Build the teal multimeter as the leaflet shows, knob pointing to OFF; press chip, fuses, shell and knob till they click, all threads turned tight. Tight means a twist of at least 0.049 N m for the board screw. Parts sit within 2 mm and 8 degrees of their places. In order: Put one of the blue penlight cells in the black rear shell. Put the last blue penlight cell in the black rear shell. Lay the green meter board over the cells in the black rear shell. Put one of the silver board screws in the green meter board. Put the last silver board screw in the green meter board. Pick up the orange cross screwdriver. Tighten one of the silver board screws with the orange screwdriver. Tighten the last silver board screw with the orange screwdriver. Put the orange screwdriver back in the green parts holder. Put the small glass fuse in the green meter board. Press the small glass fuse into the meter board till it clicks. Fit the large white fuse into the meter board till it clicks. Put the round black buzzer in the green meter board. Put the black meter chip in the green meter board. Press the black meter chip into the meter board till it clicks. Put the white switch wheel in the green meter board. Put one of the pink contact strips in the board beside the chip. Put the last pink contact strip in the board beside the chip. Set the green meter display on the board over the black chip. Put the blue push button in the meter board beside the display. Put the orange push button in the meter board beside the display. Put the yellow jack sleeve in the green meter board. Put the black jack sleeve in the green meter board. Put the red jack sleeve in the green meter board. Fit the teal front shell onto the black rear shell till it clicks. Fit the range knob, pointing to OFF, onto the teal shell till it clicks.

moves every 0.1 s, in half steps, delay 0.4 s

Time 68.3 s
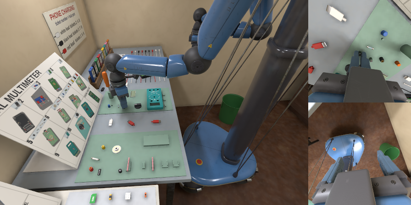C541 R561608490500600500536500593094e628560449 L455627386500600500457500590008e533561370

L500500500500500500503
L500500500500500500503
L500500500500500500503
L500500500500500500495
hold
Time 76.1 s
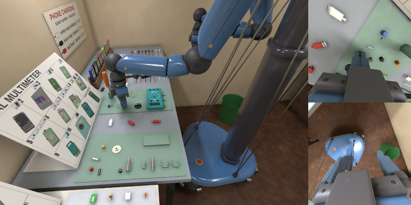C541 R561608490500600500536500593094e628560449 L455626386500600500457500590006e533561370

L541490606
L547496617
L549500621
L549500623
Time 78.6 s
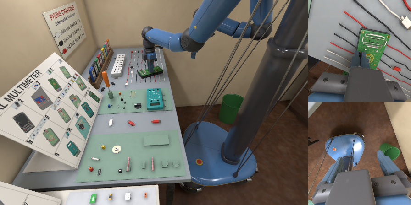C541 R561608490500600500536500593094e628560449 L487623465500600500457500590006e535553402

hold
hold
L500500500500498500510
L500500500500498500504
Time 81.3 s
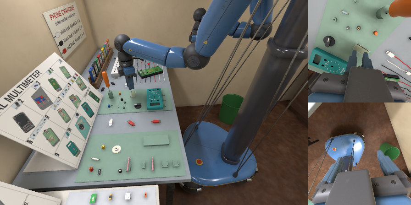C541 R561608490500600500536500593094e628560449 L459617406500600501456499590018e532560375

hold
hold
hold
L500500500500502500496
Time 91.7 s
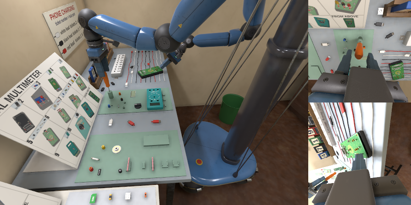C541 R504621474426567492567574507000e623563460 L433593408500600500514500599043e508545383

L502516499
hold
hold
L500500500501500502460
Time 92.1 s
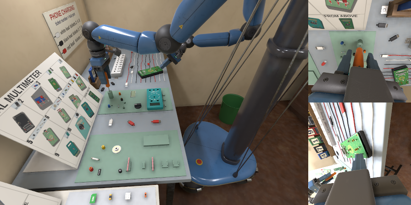C541 R504621474426567492567574507000e623563460 L433603408501600500514500599043e509546383

L500500500500500500460
L500500500500500500460
L500498500500500500465
L500500500
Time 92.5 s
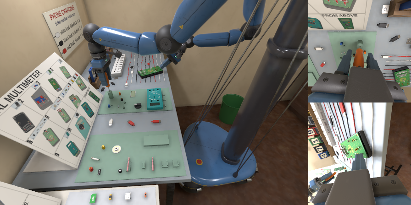C541 R504621474426567492567574507000e623563460 L433604408500600500514500599043e509546382

hold
hold
hold
hold
hold
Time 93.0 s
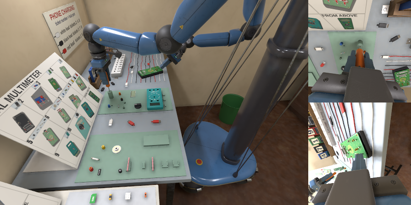C541 R504621474426567492567574507000e623563460 L433604408500600500514500599023e509546382

L500486500
L500472500
R500500500 L500454500
R502502499500502500500 L502442499
R502506499 L506454504500498500500
R500510500 L510474511500492500500
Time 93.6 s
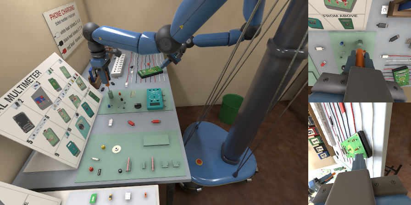C541 R504621474426567492567574507000e623563460 L433601408500600500514500599023e509546382

R500512500 L524490527500478500500
R500514500 L541498545500462500500
R500514500 L562500567500446500500
R503512501 L578498585500432500500
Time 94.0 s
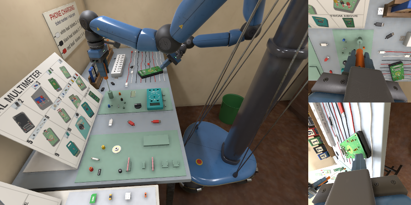C541 R504622474426567493567574507000e623563460 L434593408500600500513500599023e509546383

R503516501 L585500593500424500500
L587502597501420497500
L587502599501420497500
L587502599500420500500
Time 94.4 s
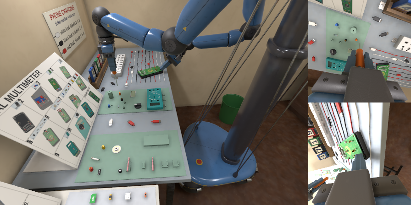C541 R504623474425566493566575507000e622564460 L447592423499600500472500596023e517550388

L587500599500420500500
L584502594502424499500
L571508581502434499500
L557516565500448500500
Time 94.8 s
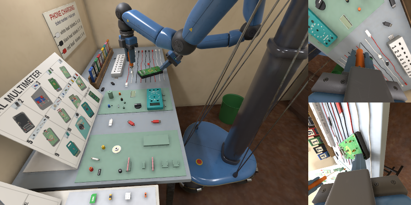C541 R504624474425566493565575507000e622564460 L465592441500600499427500569023e524553393

L534522543500466500500
L517524524502480499500
L505516509
hold
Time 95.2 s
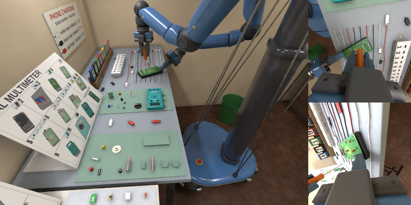C541 R504624474425565493565576507000e622564460 L482593460499600499403499522023e532553400

hold
hold
hold
L499502503
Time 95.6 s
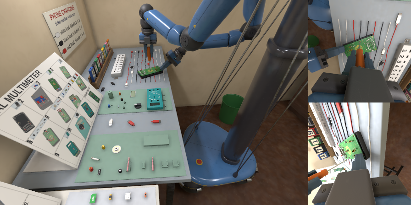C541 R504624474425566493565576507000e622564460 L486597465499600500400499509023e534553402

L497502503
hold
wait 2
L497502503
L496506501
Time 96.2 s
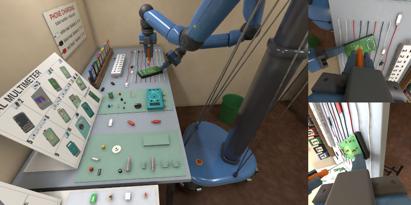C541 R504624474425566493565576507000e622564460 L486597465499600500400499510023e534553402

L498512501502500499500
L498514501
L498512501
L496510501500504500500
L496508501500532500500
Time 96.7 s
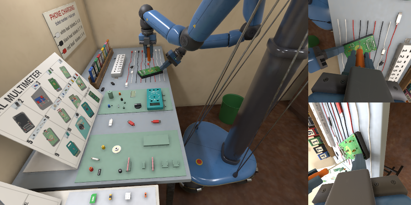C541 R504624474425566493565576507000e622564460 L486598465499600500400499510023e534552403

L496506501500562500500
L498506501500576500500
L498506501500578500500
L498506501500578500500
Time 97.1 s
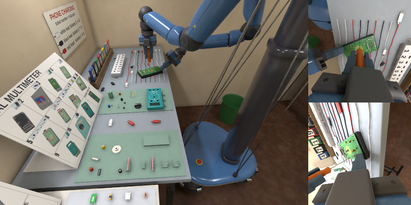C541 R504624474425565493565576507000e622564460 L486599465500600501402500520023e533553402

L498506501500578500500
L498506501500578500500
L498506501500578500500
L498506501500578500500
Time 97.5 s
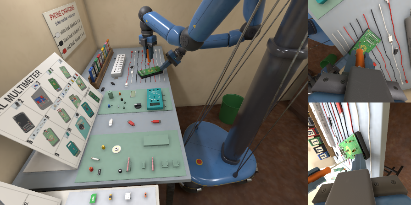C541 R504624474425565493565576507000e622564460 L486599465501600500429500571023e533553402

L498506501500578500500
L498506501500578500500
L498506501500582500500
L498506501500594500500
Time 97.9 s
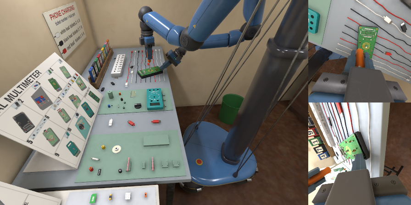C541 R504624474425565493565576507000e622564460 L486599465501600500480500598023e533553402

L498506501500606500500
L498506501498612501500
L498506501498614501500
L498506501500614500500
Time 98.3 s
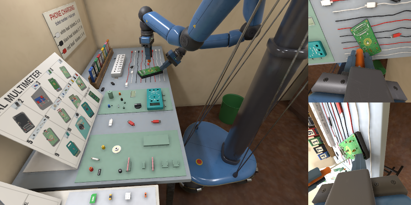C541 R504624474425565493565576507000e622564460 L486599465501600500534500594023e533553402

L498506501500614500500
L498506501500614500500
L498506501500614500500
L498506501500612500500
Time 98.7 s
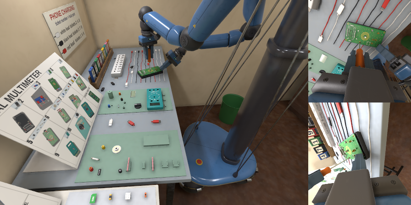C541 R504624474425565493565576507000e622564460 L486599465500600500593500537023e533552403

L498506501500612500500
L498506501500614500500
L498506501500614500500
L498506501500614500500
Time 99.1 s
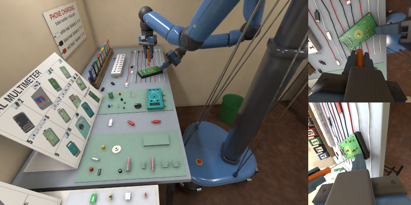C541 R504624474425566493565576507000e622564460 L486599465500600500589500454023e533553402

L498504501501606502500
L498496501501566502500
L498488501500514500500
L498488501498456501500
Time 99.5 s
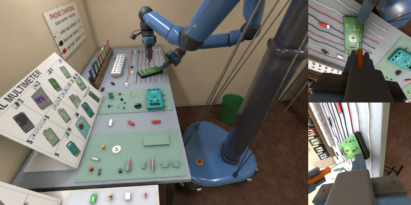C541 R504624474425566493565576507000e622564460 L486599465500600500523500403023e533553402

L498496501498410501500
L499500503500390500500
L499502503500386500500
L498502501500388500500
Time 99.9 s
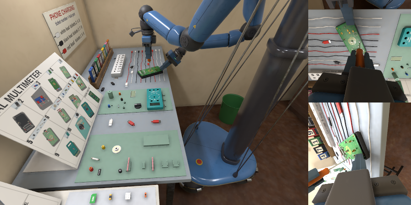C541 R503624474425566493565576507000e622564460 L486598465499600500491500400023e534553402

L498500501500388500500
L498500501500386500500
L499500503502386499500
L499500503502386499500
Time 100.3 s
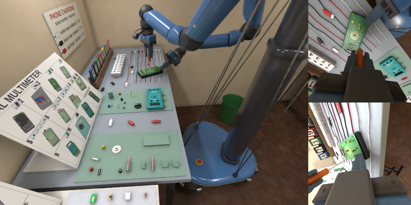C541 R503624474425566493565576507000e622564460 L486598465499600499567500426023e534553403

L498502501499386498500
L498502501499386498500
L498500501500386500500
L498500501500386500500
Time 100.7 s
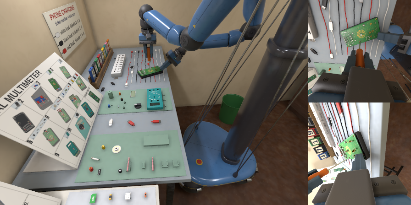C541 R503624474425566493565576507000e622564460 L486597465499600500599501514023e534552403

L499500503500386500500
L499500503500386500500
L498500501500388500500
L498502501500388500500
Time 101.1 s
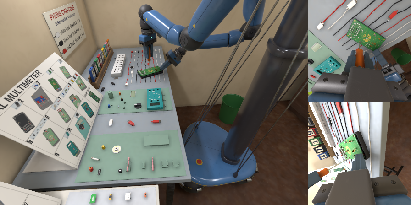C541 R503624474425566493565576507000e622564460 L486598465500600500562500579023e533552403

L498502501502386499500
L499500503502386499500
L499500503500386500500
L498500501500386500500
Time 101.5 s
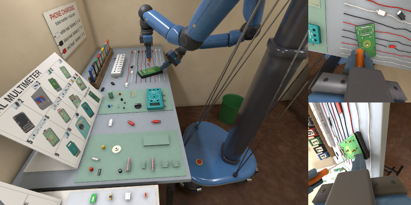C541 R503624474425566493565576507000e622564460 L486597465500600500480500598023e533552403

L498502501500394500500
L498512501500434500500
L498518501500486500500
L498514501500546500500
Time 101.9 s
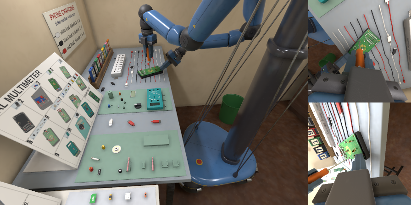C541 R503624474425566493565576507000e622564460 L486597465500600501408500538023e533553402

L498508501500592500500
L498506501498610501500
L498506501500614500500
L498506501500614500500
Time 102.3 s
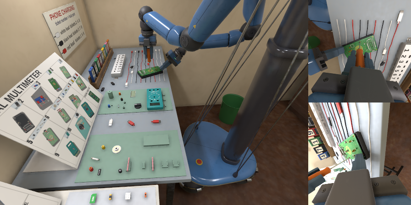C541 R503623474425565493565576507000e622564460 L486599465500600501403500525023e534553402

L498506501500616500500
L498506501500616500500
L498506501500616500500
L498506501498616501500
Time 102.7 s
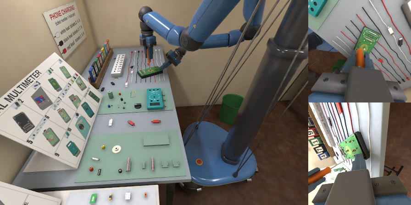C541 R503624474425565493565576507000e622564460 L486599465500600501445500584023e533553402

L498506501498616501500
L498506501500616500500
L497506499500616500500
L498506501500616500500
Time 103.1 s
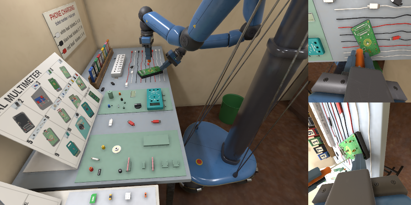C541 R503624474425565493565576507000e622564460 L486599465501600500529500596023e533553402

L498506501500616500500
L498506501500614500500
L498506501500616500500
L498506501500616500500
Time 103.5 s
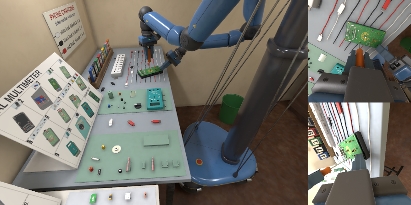C541 R503624474425565493565576507000e622564460 L486599465500600500596500529023e533552402

L498506501500616500500
L498506501500616500500
L498506501501616502500
L498504501501616502500
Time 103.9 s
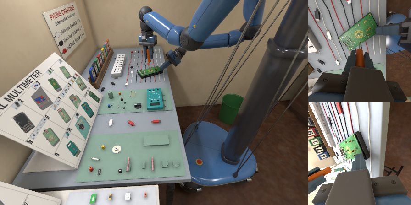C541 R503624474425565493565576507000e622564460 L486599465500600500589500455023e533552402

L498504501500608500500
L498504501500566500500
L498504501500524500500
hold
